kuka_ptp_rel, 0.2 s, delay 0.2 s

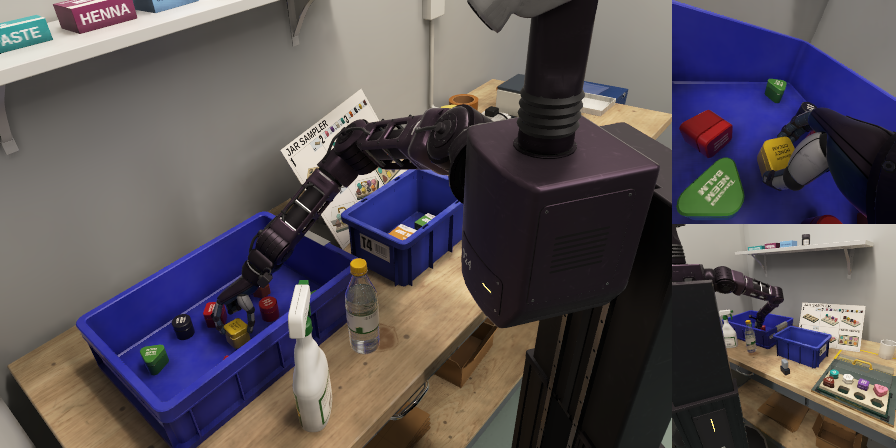R joints 39 66 -77 84 39 -16 73, 487 -348 44, 10 33 -94, 96 -29 0, 43, tips 13 10 104, 20 65 105, 5 66 105, -8 35 47, -18 35 42. Torso joints 867. Base. Camera 380 502 846, -12 -81 -57, -97 21 -9

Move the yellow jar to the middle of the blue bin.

PTP_REL {A1 0.03, A2 0.00, A3 -0.05, A4 -0.04, A5 0.07, A6 0.04, A7 -0.05}
GRIP(28.3)
SET_thumb({thumb_x -0.4, thumb_y -7.2, thumb_z 2.0})
SET_index({index_x -0.1, index_y 4.1, index_z 1.0})
SET_middle({middle_x -0.1, middle_y 3.9, middle_z 1.7})
SET_ring({ring_x 0.1, ring_y 1.3, ring_z -0.2})
